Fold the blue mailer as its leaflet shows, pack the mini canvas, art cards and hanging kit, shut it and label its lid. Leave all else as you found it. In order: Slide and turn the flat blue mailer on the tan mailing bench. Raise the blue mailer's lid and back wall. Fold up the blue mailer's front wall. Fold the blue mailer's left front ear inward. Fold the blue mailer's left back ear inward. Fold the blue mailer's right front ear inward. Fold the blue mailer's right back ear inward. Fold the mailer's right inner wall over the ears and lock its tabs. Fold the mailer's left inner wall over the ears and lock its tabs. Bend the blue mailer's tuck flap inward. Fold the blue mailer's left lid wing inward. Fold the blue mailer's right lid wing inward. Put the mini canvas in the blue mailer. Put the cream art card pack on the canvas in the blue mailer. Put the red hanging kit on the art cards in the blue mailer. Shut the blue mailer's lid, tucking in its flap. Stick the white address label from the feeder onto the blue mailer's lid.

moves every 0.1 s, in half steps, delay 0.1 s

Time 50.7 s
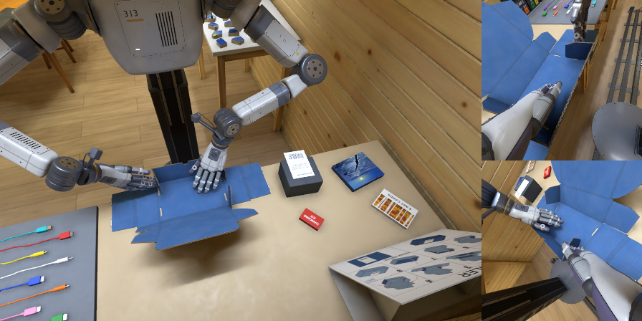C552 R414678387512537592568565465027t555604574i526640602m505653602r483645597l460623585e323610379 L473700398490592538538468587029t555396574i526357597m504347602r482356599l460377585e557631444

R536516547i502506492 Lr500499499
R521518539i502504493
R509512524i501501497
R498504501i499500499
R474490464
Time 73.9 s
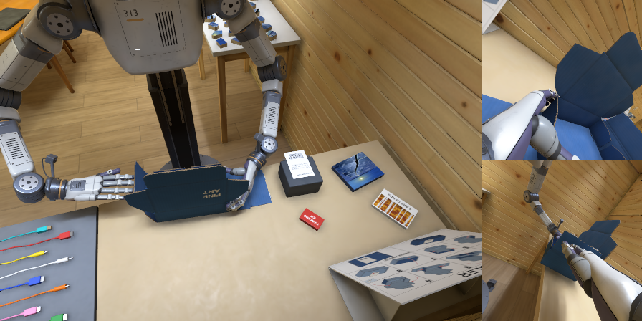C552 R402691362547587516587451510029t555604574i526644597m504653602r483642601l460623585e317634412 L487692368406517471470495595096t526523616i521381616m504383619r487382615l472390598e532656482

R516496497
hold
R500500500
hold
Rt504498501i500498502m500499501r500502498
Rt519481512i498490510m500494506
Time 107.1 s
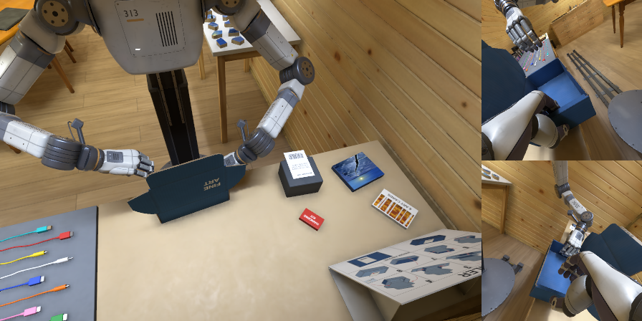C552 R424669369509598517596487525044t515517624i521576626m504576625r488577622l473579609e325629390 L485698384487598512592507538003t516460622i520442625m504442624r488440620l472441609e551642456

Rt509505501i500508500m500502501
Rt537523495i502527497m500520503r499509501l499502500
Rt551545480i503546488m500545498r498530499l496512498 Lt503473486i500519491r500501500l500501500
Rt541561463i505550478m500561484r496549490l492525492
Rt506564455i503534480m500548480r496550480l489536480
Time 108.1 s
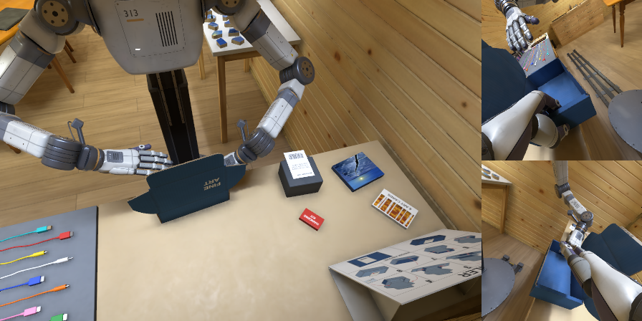C552 R424669369509598517596487525029t559602575i527642598m504652604r483642600l460622586e325629390 L485698384488598512592507538003t517461622i523443625m504442624r488441620l472441609e551642456

R485500496520518508500 L510500466500504500500
R479500492527524514500t501500499 L514500451500504500500
R479500492527524516500 L515500448500504500500e490498456
R482496491527524516500t499500500 L515500448500504500500t502473487m500506498r500502500l501502500
R485494492527524514500 L516500450500504500500
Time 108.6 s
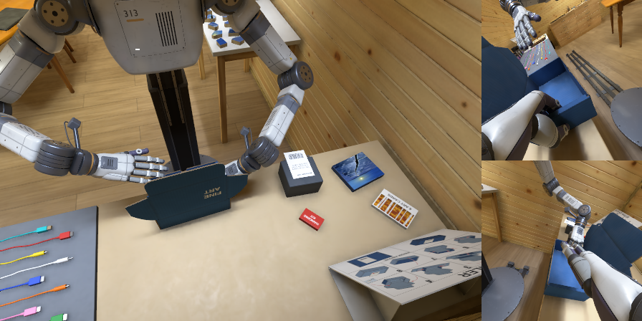C552 R420668368504594533600494507030t557604574i527643597m504654602r482645597l460623585e325628389 L488698375488598512593507535003t516461622i523443625m504442624r488440620l473441609e549642450

R488494493527524514500 L515500453500504500500
R491492491527524516500 L516500450500504500500
R495494489527522516500 L516500450500504500500t502473486m501506497r500503499
R500494491527522514500 L515500448500504500500
R505496493528522511500 L516500450499504498500
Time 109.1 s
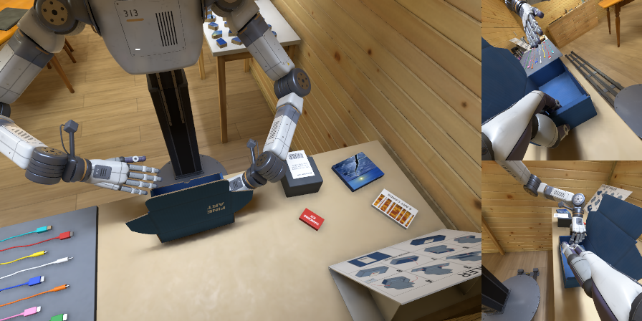C552 R417666366501584554599507487030t555604574i527643597m504654602r482645597l460623585e325627388 L491698363488598513595507531003t516461622i523443625m504442624r488441620l473441609e545642439

R508494494528520509500 L516500450500504500500
R520494495531516501500 L514500451500504500500
R531496496534514493500 L514500451500504500500
R543496497536512487500 L510500466
R551498500536510487500 L506500484
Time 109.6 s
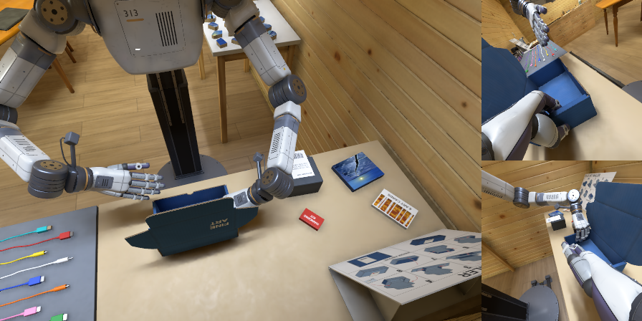C552 R422664366510567574596514475030t555604574i527643597m504654602r482645597l460623585e329630386 L495698351488598514596507528003t517461622i523443625m504442624r488441620l473441609e539640427

R555498503533510486500
R555498505533512486500
R555498503536512487500
R554498501536512487500
R538498502524508491500e526518499 Lm500505498r501503499l500502499
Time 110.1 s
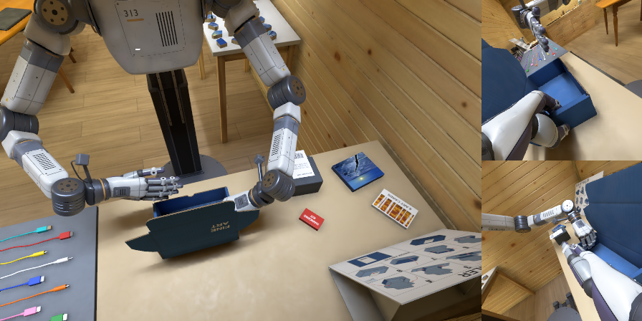C552 R436662367523539589595511470030t555604574i527643597m504654602r482645597l460623585e340639385 L495698350489598513596507528003t517461622i523443625m504442624r488442620l473441609e538640425

Re510506497
hold
R500500500 L500500500
R500500500
R517502503504500498500
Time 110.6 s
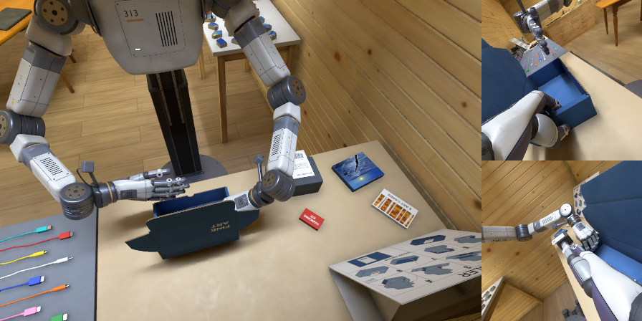C552 R440662367527532591594511468030t555604574i527643597m504654602r482645597l460623585e343641385 L496698350489598513596507528003t517461622i523443625m504442624r488442620l473442609e538640425

R553508510510500493500
R590516517518500487500
R609520519522502485500
R611520520522502485500
R610520521522502485500 Lt502473487i496520491r500503499
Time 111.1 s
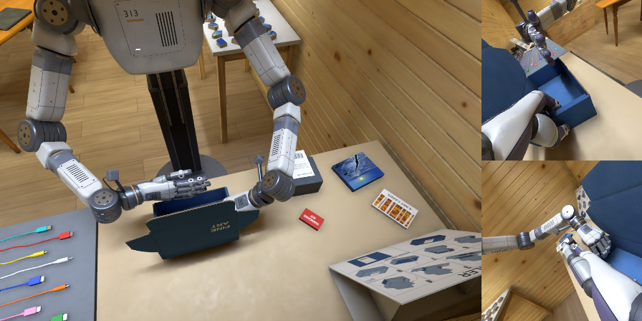C552 R457664370529518594595507469030t555604574i527643597m504654602r482645597l460623585e356648385 L496698350489598513596507528003t517461622i523443625m504442624r488442620l473442609e538640425

R607522520519502489500e599524504
R608528522512500492500e598514502
R595528519 Lt499472486i491519490m500503499r500503499
R557518513
R520506504
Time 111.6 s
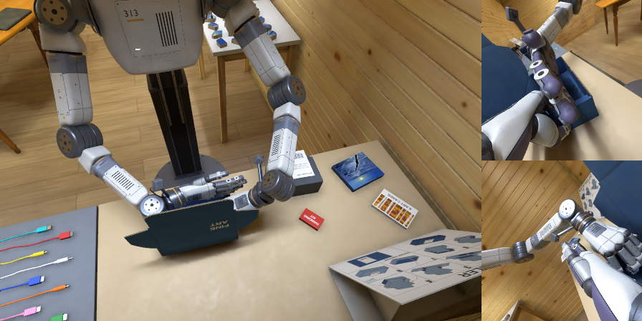C552 R483670375530505595595503470030t555604574i527643597m504654602r482645597l460623585e380654386 L496698350489598513596507528004t518462623i526444625m504442624r488442620l474441609e538640425

hold
hold
hold
Lr501504498l501501500
R500504500 Lt499478490i495518491m500502499
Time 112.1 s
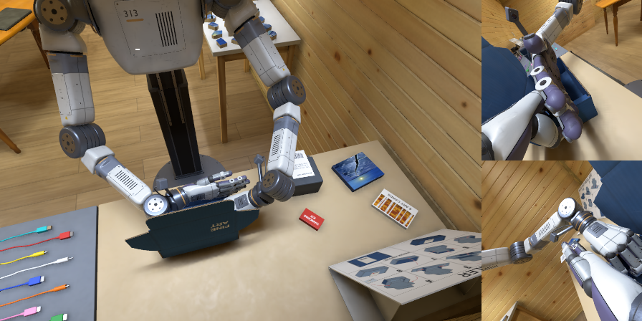C552 R484670376530505595595503470030t555604574i527643597m504654602r482645597l460623585e382654386 L496698350489598513596507528004t517462623i525444625m504442624r488442620l473442609e538640425

R500516500 Lt498483493i495515493m500501500r500503499
R500526500 Lt499487495i498511495m501500500r500501499
R500530500 Lt502490496i502507497m500499500
R500530500 Lt502491497r500501500
R500532500 Lt501492497r500501500l499500500
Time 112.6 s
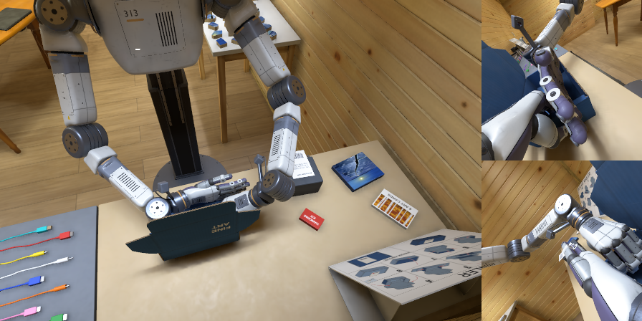C552 R484674375530505595595502469030t555604574i527643597m504654602r482645597l463623585e384654386 L496698350489598513596507528005t515462622i520442625m504441625r488442620l474442609e538640425

R498534501l497500499 Lt501491498i500509497m500504499r500501500
Rl492500499 Lt502492498
Li500508498m500503499
R499522498l488501498 Lt503491497
Rl487501498
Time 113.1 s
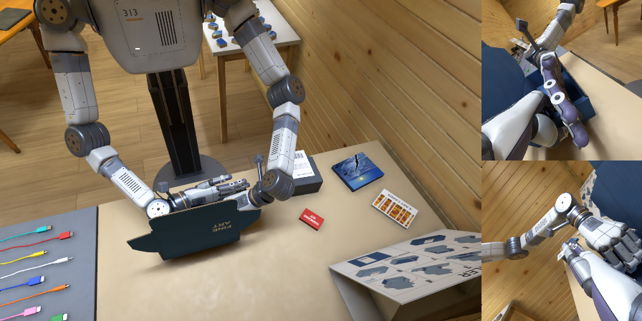C552 R484677376531508595595499469030t555604574i527643597m504654602r482645597l469622586e386654387 L496698350489599513596507528005t514463623i520443625m504442625r488442620l473442609e538640425

Rl486501497
Rl485501497
Rl484500497 Lt503489497i500509497
R497506495l483500497 Lt504478491i500514494m500506498r500502499l500501500
R497488495l483500497 Lt506468484i499520491m500509496r500503499
R498474492
R496464491508500507500l489501496 Lt505473488i496519492m501508497l500501500
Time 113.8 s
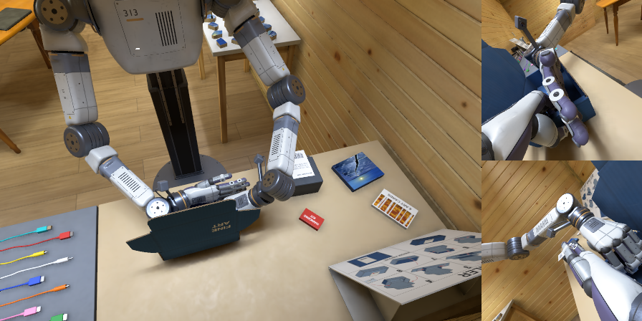C552 R484675376530508595595499469030t555604574i527643597m504654602r482645597l459622585e384654387 L496698350489599513596507528004t515462623i524443625m504443625r488442620l473442609e538640425

R467460491498502514500l492500497e443486483 L502500504500502500500t499488496i493508497m501502499r500501500
R429460494487506524500l501500500e395476479 Lt497500500i496499500m500499500r500499500l500499500
R404466495480508532500l510500503 Lt498503500i499497500m500497500r500497500l500497500
R403470491478508533500l511500503 L497500499t499505500i500496500m500495500r500495500l500495500
R421480489475506532500 L498468501t499507500i499494499m500494500r500494501l500492500
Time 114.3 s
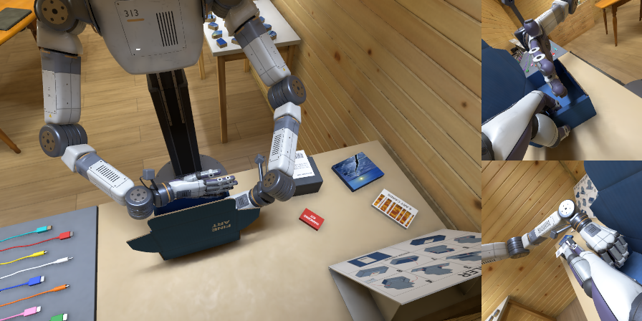C552 R472666374532519593593512466030t555604574i527643597m504654602r482645597l453623583e367650383 L496698350489599513596507527007t516464624i523441626m504441625r488441620l473441609e538640425

R443490487475502532500 L498424505t499506500r500496501
R463498487476498534500l501500500 L500392509t500503501i498497500
R477502484476496534500 L499388512t500505501i499496501m500496501r500496501l500495500e537464504
R485506483476496534500 L505406506502496513500t500516500i499485500m500485500r500488501l500485500e530472508
R490510483476496534500 L512428501501494526500t500515500i500485500m500485500r500488500l500485500
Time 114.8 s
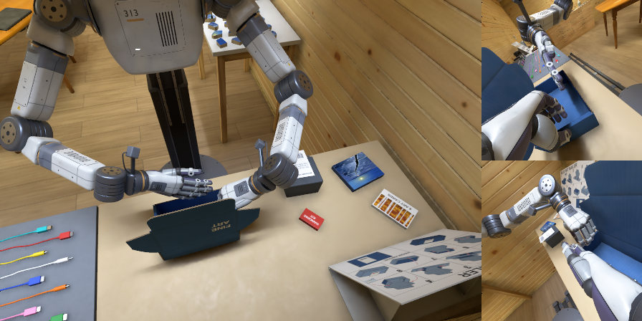C552 R458665371524546586587530460030t555604574i527643597m504654602r482645597l460623585e352639377 L495680351489599513596507527022t515472624i521435625m504435625r488435621l473432609e544635427

R494516483476494534500 L519446498499492536500r499488500
R498520486476494534500 L521450497498490538500
R499532485478494533500 L522450496498490538500
R499548485481496529500 L521450499500490538500r500499500
R503574483486496522500 L519450498498490538500
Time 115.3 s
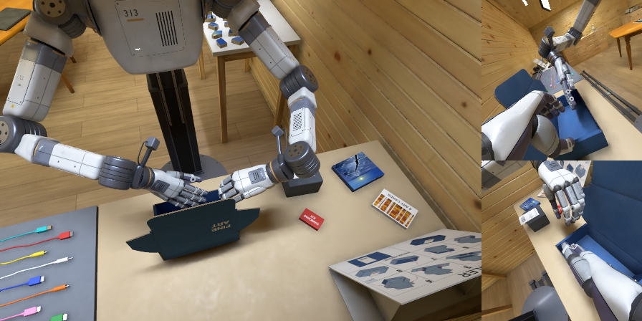C552 R456670366505566575577545456030t555604574i527643597m504654602r482645597l460623585e356631369 L498665351462592510588533534052t515486624i521420625m504420625r487419622l473417609e548634431

R506592484490496516500 L519452498500490538500
R504592489494496510500 L521456492500490538500
R502574495 L522462485502490537500
R499556498498500501500e510512506 L524470480507488534500
R501540502 L522476476516486528500
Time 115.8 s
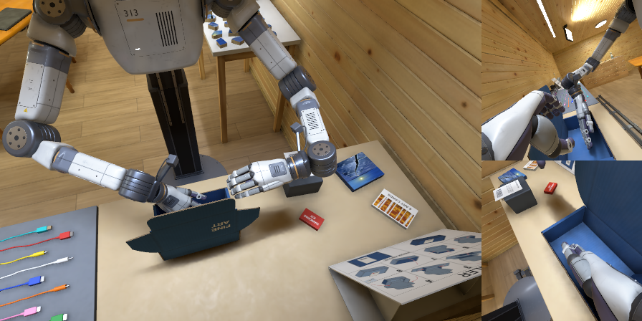C552 R456690363493572570572551454030t555604574i527643597m504654602r482645597l460623585e364635369 L503652349434575506570559541052t515487624i521420625m504420625r487419622l473417609e547637433

R500526500 L524482471521484525500
L527488463524482526500
Rr496498503 L529492459524482526500
Rr495497504 L529490459524482526500
Rr495497504 L528488460523484525500
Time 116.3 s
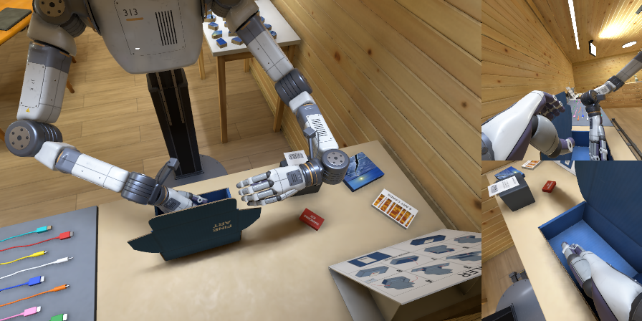C552 R457694362496574567573548452030t555604574i527643597m506654601r488648594l460623585e364636370 L508647342417556506548565560052t515487624i521420625m504420625r487419622l473417609e544637429

Rr494498503 L528486460523484525500
Rm497499501 L523488460523482525500e496496487
Rr493497504 L517490461523482525500e496500491
Rr492496504 L486498462508486516500e484508490
Rm496498501r492495505 L445508464489494505500e468518484
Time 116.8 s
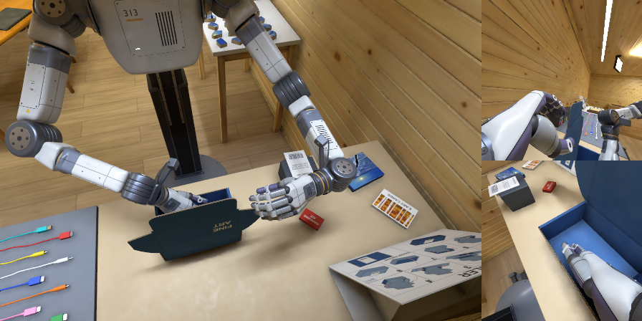C552 R457695362496574567574547452030t555604574i527643597m506655601r487648594l460623585e364636370 L513642333407536502524559577052t515487624i521420625m504420625r487419622l473417609e542636425

Rr491496504 L413518466477498498500e456524483
Rr491493506 L403520469472500493500
Rr490493507 L430516478480500494500
Rm497500500r490493506 L466508490
Rr489493506
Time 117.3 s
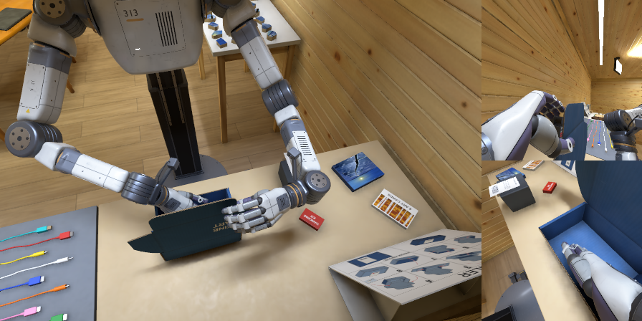C552 R457694362496575566574547452030t555604574i527643597m504654601r486647594l460623585e364636370 L496645325407535494522570568052t515487624i521420625m504420625r487419622l473417609e532641421

Rm498500500r488494506
Rm499500501r488493507
Rr488492508
Rm500498503
Rm501498502r488491508 L502504495
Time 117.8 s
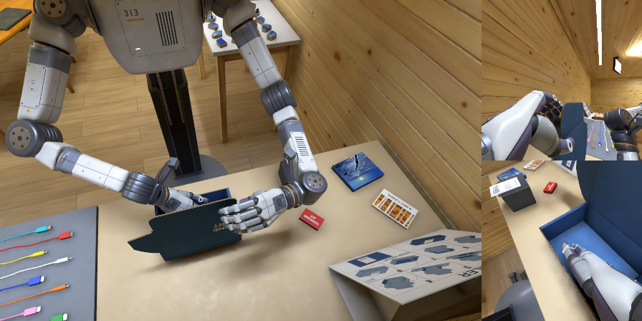C552 R457694362496575566575547452030t555604574i527643597m502654601r484647594l460623585e364636370 L495645325407535494522571567052t515487624i521420625m504420625r487419622l473417609e532641421

Rm501498502r488491509
Rr488491509
Rm501500500r488490509
Rm501501499r487490510 L500502496
Rr487489510
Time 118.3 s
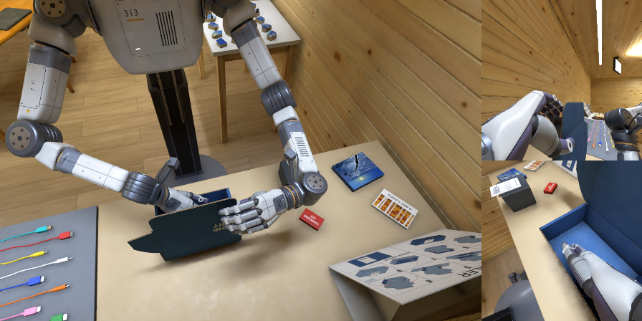C552 R457694362496575566575546452029t555604574i527643597m504652603r484646595l460623585e364636370 L495646325407535494522571567052t515487624i521420625m504420625r487419622l473417609e532641420

Rr487489510 L499502498495500498500
L500502504481498493500
Rr487489510 L502504508469498490500
Rr487488510 L502504508462498489500
Rr487489510 L501502506461500488500
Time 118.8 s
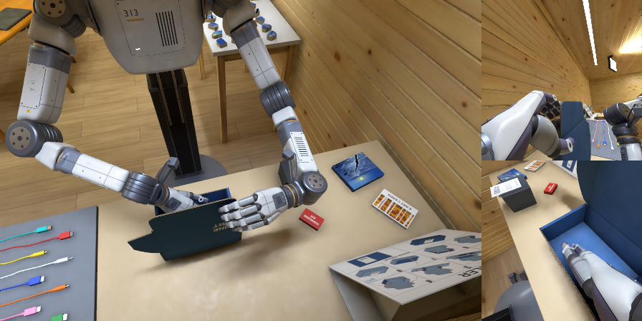C552 R457694362496575566575546452029t555604574i527643597m504653602r483646597l460623585e364636370 L495646326408538487525579556052t515487624i521420625m504420625r487419622l473417609e531642421

L498502510461500488500
L497504512461500488500
Rr488488510 L497504512461500488500
Rr488487510 L496504511462500489500i500501500
L496504511462502489500
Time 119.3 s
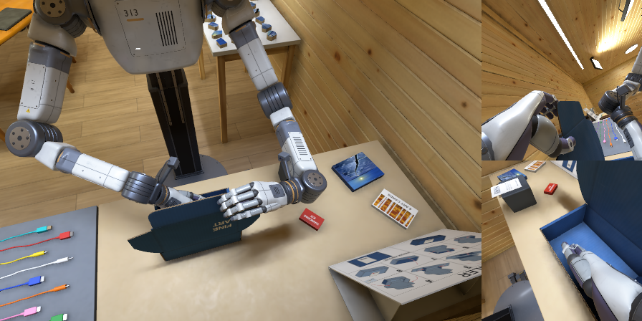C552 R457694362496575566575546452029t555604574i527643597m504653602r482645597l460623585e364636370 L495646328413541473534590527052t517486624i521418625m504420625r487419622l473417609e529644422

Rr488489509 L494506512461502488500t496501500e500504504
L496510511461502488500t495501500i501502500e500502504
L496512511459500489500t493501500i501503500e497504504
Rr489490508 L495514509459502489500t492502500
L496518506461502488500t491503500i502504500
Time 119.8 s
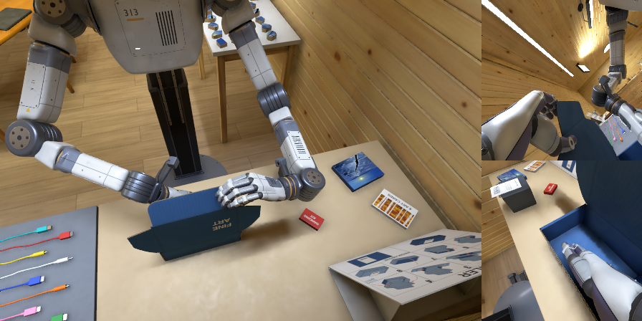C552 R457694362496575566575546452029t555604574i527643597m504653602r481644598l460623585e364636370 L494647332417538459543590497051t520485625i520418625m504420625r487419622l473417609e529646424

Rr490490508 L496524506461502488500t490503500i502505500
L496530506461502488500t490508499i502502500m500497500r500497500l500497500
L496540506464502490500t490510499i502502500
L499548503480500494500t491511499i503502500m500498500
L501556497504500500500t492512499
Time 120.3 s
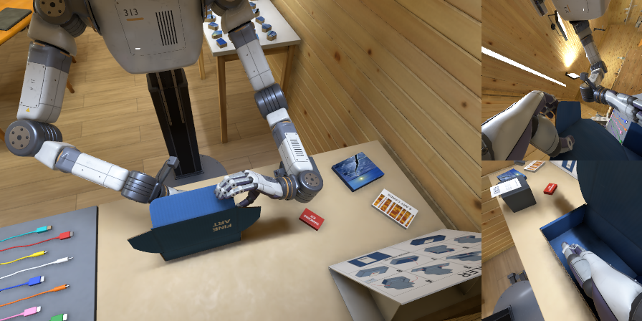C552 R457694362496575566575546452029t555604574i527643597m504653602r481644598l460623585e364636370 L493652334420531449550581470052t515484624i520417625m504417625r487417622l473414609e527647424

Rr491490509 L502556490527502505500t494512499
L504550485537502509500t495511499
L504538485535500508500t497508499i501506500
Rr491491508 L502524490522500505500t501497501i499504500m500502500r500505500l500505500
L500508496504500500500t505482500i498508500m500507500r500502500
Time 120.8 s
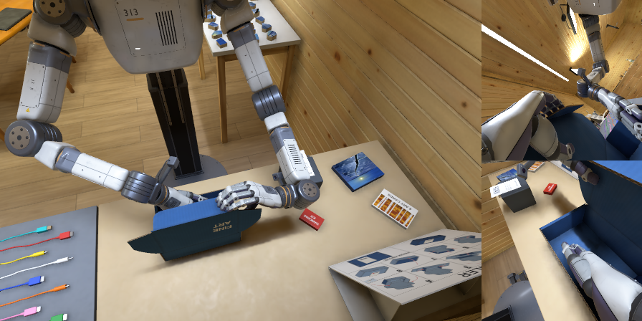C552 R457694362496575566575546452029t555604574i527643597m504653602r481644598l460623585e364636370 L494661333418535456545588486065t510495623i523416625m504414625r487414622l473415609e525647422

L498486501486500493500t506468497i498514499m501511499
L502468504480500492500t505464492i499518498m501513498r501505500e518504518
Rr491491508 L512456503491500495500t501513501i500496500m501498500r501500500l500495500
Rr491491508 L530458503510500502500i500491500m500493501r500499500
L549464505523500507500i500489500
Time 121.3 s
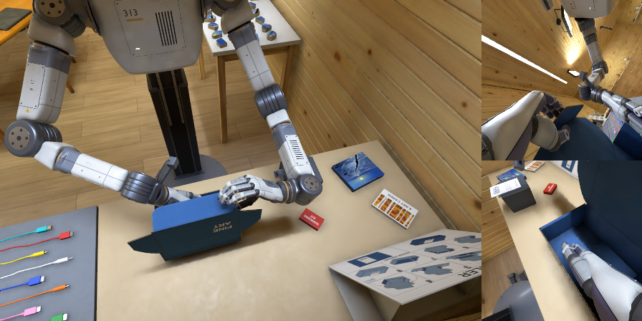C552 R457694362496575566575546452029t555604574i527643597m504653602r482644598l460623585e363636370 L495655334419534453548585479037t516473623i521421626m504421625r488417622l472416609e527647424

L569472509530500508500i500495500
Rr491492508 L586486519528500509500i500499500
L593502527527500505500i500502500
Rr491492507 L575524533529500495500i500503500
Rr491493506 L557542535532498489500
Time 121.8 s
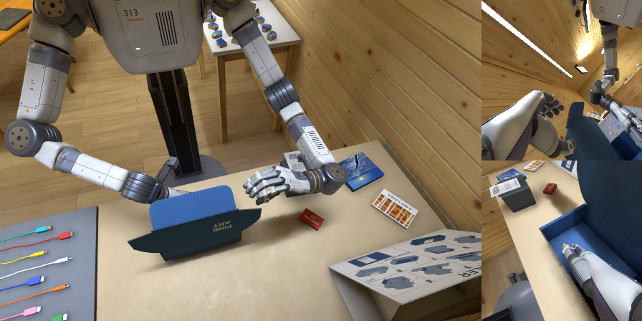C552 R457694362496575566575546452029t555604574i527643597m504653602r482644599l460623585e363636370 L513651340417540462544590500059t515490625i521415625m504417625r487416622l473414609e535644427

L543552535534498484500e538492537
L541556536536498483500
L541554536534498484500
Rr491493506 L541552536534498484500
L541550534534500484500
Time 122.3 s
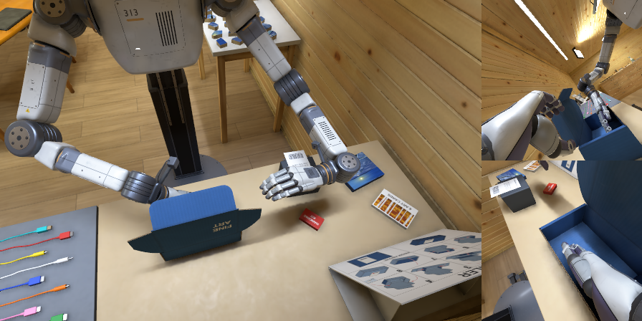C552 R457694362496575566574546452029t555604574i527643597m504653602r482645598l460623585e363636370 L525664350424560475555579526058t515490625i521416625m504417625r487416622l473414609e544641436

Rr491493505 L540548532535500481500
Rr491492506 L540548532535498481500
L534538524531498485500
Rr491491507 L519524513
Rr491491508 L507508501505500497500
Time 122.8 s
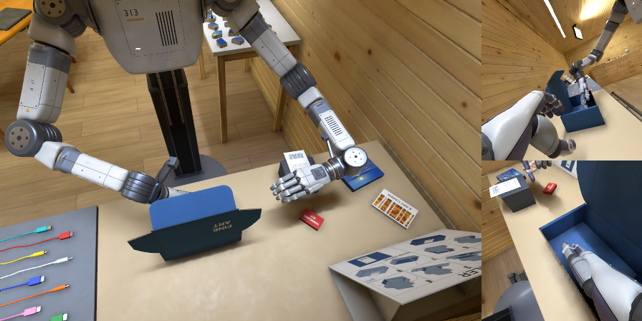C552 R457694362496575566574546452029t555604574i527643597m504653602r482644597l460623585e363636370 L534675359434575494564561546058t515490625i521416625m504417625r487416622l473414609e549638440

hold
Rr491492507
Rr491491508
Lt510494501i501493500m500497500
Lt538474496i502480497m500483502r500492500l499498499
Lt553451481i504457485m500461497r498472497l497492498
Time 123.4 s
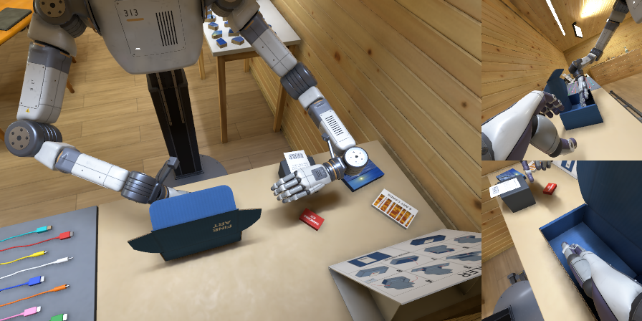C552 R457694362496575566574546452029t555604574i527643597m504653602r483644597l460623585e363636370 L534675359434575494565560547058t522487625i521412625m504415626r487416622l473414609e550638440

Lt541434463i504455478m500445484r496453486l492476489
Rr491491509 Lt503431455i503468480m500456481r496453478l490470482
Lt487453467m500476485r498475485l491474480
Rr490492508 Lt488479484i501492492m500490491r499490492
Rr490493507 Lt491494497i501495494m500493493r499494494
